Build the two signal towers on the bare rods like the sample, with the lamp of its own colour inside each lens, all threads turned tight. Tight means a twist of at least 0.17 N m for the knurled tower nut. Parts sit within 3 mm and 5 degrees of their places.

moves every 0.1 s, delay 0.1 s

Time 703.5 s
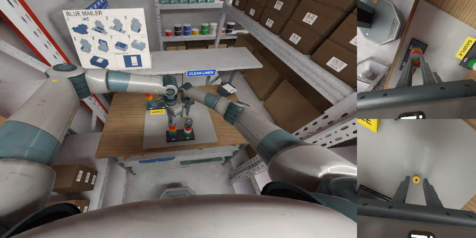C554 R512691394500600500588500547040e567605331 L491650351500600500442500582022e411562330 E495554

L500498498500503500500
hold
hold
hold
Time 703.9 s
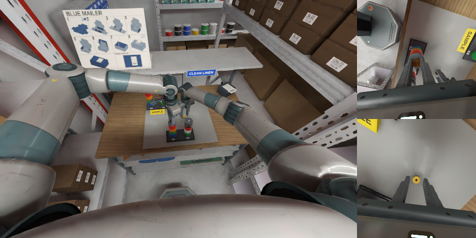C554 R512691394500600500588500547040e567605331 L491650351500600500450500587022e411562330 E495554

L500498498500500500512
hold
hold
hold
L499500499500488500500
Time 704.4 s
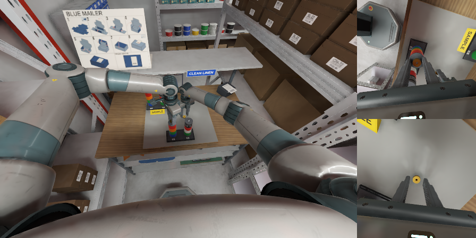C554 R512691395500600500588500547040e567605331 L491650351500600500450500587034e411562331 E495554

L499500499500466500500e500502500
L499499499500446500500
L500499499500434500500
L500499499500430500500
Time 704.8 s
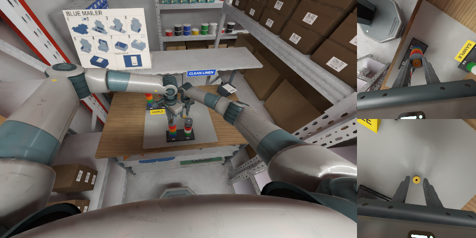C554 R512691394500600500588500547040e567605331 L490650351500600500427500568034e411562330 E495554

L500499499500428500500
L500499499500428500500
L500499499500428500500
L500499499501428500500
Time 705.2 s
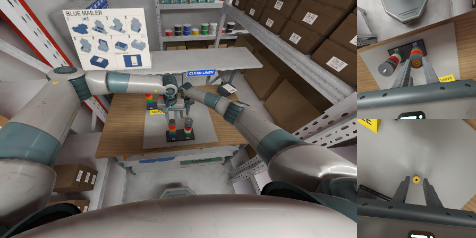C554 R512691395500600500588500547040e567605331 L490649351500600500401500484034e410566330 E495554

L500499499501428500500
L500499498500428500500
L500499498500428500500
L500499499500428500500
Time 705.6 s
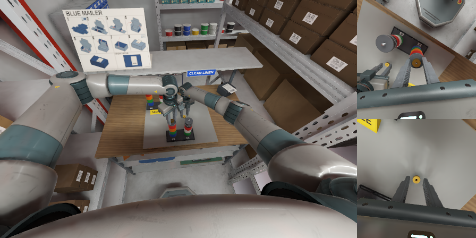C554 R512691395500600500588500547040e567605331 L490649351500600500445500417034e409570329 E495554

L500500499500428500500
L500500499500428500500
L500499499500428500500
L500499498501428500500
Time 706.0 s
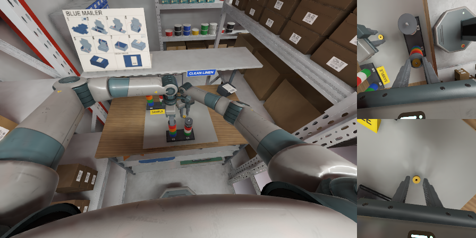C554 R512691395500600500588500547040e567605331 L490650351500600500523500403034e409574328 E495554

L500499499501428500500e501512497
L500499498500428500500
L500499499500428500500
L500499499500428500500
